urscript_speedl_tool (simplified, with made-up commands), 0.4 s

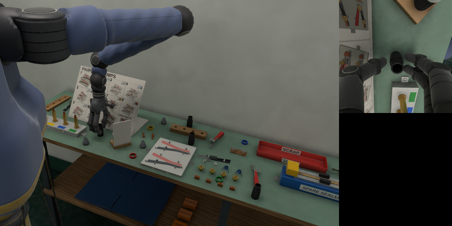R -314 815 1248, -2 100 -3, -37 -4 -93, 38, tips 0 -31 177, 15 30 178, -15 29 178. Base. Camera 863, 3 49 87, 100 -6 0

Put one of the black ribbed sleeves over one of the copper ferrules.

speedl(in_tool([0.001, 0.000, 0.019, 0.00, 0.00, 0.00]), a=5)
rq_move(192)
set_thumb([0.000, 0.000, 0.000])
set_index([0.000, 0.000, 0.000])
set_middle([0.000, 0.000, 0.000])
set_base([0.000, 0.000, 0.000])
